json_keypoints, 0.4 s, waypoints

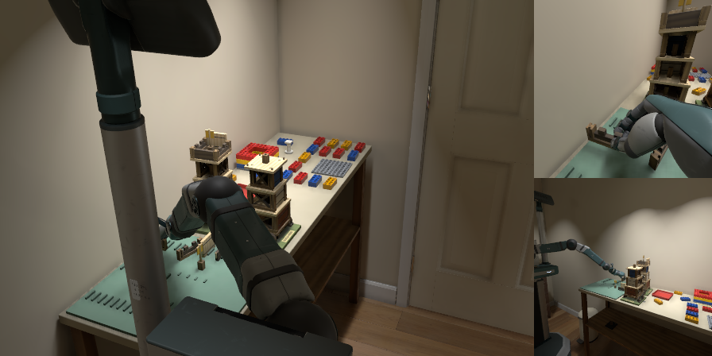R 539 654 72, -11 66 -75, 98 18 2, 3, tips 15 36 124, 21 55 126, 4 55 125. Base. Camera -538 -260 931, 80 41 -44, 44 -90 -3
{"arm": {"points": [551.2, 574.8, 162.0, 527.0, 651.6, 72.3, 550.1, 655.8, 72.7], "thumb": [15.4, 36.4, 124.2], "index": [20.6, 54.9, 125.5], "middle": [4.0, 54.7, 125.3]}, "base": [0.0, 0.0, 0.000]}

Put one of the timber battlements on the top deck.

{"arm": {"points": [456.4, 538.9, 276.4, 428.2, 613.9, 186.6, 447.5, 619.0, 186.9], "thumb": [16.3, 47.1, 120.6], "index": [20.6, 48.1, 122.8], "middle": [4.2, 51.0, 123.6]}}
